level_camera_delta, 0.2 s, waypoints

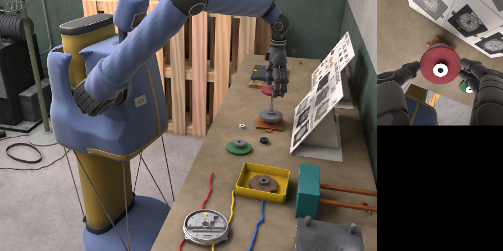R 353 643 1548, 0 100 0, 16 0 -99, 91, tips 0 -57 177, 15 55 178, -15 56 178. Base. Camera 820, 0 47 88, 100 1 0

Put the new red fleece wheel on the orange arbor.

R499505501500500500485t500520498i500482499m500483499 B500500500
